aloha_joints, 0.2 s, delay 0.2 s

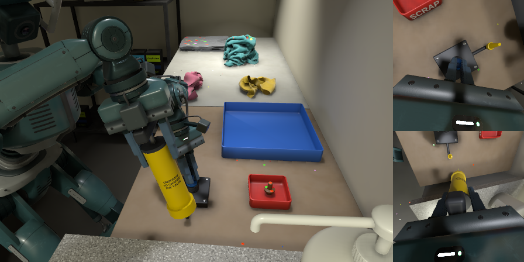R joints 115 39 -88 92 -82 96 -57, 512 -174 239, 29 3 -96, 89 35 28, 45. L joints 73 15 -65 95 58 -95 43, 510 -12 58, 33 -17 -93, -46 -89 0, 11. Torso joints 256. Base. Camera 717 -550 539, -29 81 -51, 95 32 -3
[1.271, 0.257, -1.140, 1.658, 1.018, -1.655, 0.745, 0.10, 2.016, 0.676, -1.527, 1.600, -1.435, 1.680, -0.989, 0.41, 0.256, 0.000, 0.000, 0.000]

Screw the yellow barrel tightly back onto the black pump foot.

[1.269, 0.259, -1.140, 1.661, 1.017, -1.654, 0.745, 0.29, 2.017, 0.676, -1.527, 1.601, -1.435, 1.681, -0.989, 0.32, 0.256, 0.000, 0.000, 0.000]
